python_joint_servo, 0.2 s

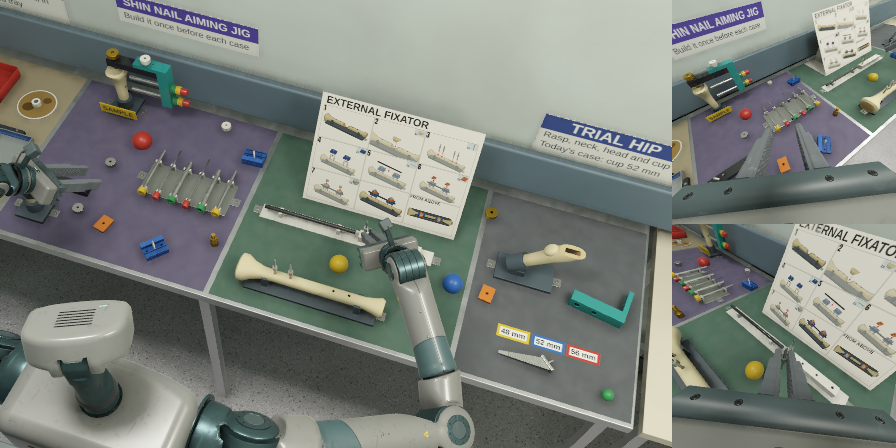R joints 44 53 -33 107 -112 63 1, 712 -299 129, 62 43 -66, 58 -82 1, 10. L joints 30 70 -9 129 -106 70 17, 582 355 234, 68 -36 -65, -47 -89 0, 42. Torso joints 648. Base. Camera -264 -429 1635, 54 12 -83, 30 -95 6
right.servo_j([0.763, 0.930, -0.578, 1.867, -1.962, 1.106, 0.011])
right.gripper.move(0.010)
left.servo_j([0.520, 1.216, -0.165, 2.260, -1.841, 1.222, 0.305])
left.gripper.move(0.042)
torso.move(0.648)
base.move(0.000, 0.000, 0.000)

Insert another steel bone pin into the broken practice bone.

right.servo_j([0.683, 1.015, -0.546, 2.053, -1.920, 1.096, 0.059])
right.gripper.move(0.000)
left.servo_j([0.521, 1.215, -0.167, 2.259, -1.843, 1.223, 0.306])
